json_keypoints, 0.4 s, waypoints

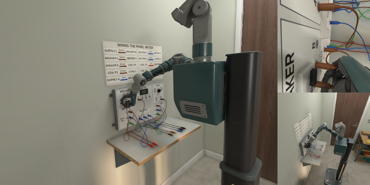R 598 52 247, 62 67 -40, -7 -47 -88, 0, tips 14 36 106, 18 56 110, 6 46 62, -10 43 56, -22 42 51. Base. Camera -235 580 474, 76 -63 -15, -64 -76 -6
{"arm": {"points": [523.8, -28.9, 295.4, 599.2, 56.3, 256.0, 597.8, 46.8, 238.1], "thumb": [13.9, 35.6, 106.2], "index": [18.3, 56.4, 109.6], "middle": [6.0, 45.5, 62.1], "ring": [-10.2, 42.8, 55.8], "little": [-21.9, 41.7, 50.6]}, "base": [0.0, 0.0, 0.000]}

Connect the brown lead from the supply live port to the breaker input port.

{"arm": {"points": [539.0, -28.8, 299.2, 614.5, 56.5, 260.1, 613.3, 47.1, 242.4], "thumb": [20.8, 60.0, 89.5], "index": [24.7, 31.0, 89.5], "middle": [6.0, 45.5, 62.2], "ring": [-10.3, 42.8, 55.7], "little": [-21.5, 41.7, 50.6]}, "base": [-0.1, 0.0, 0.000]}
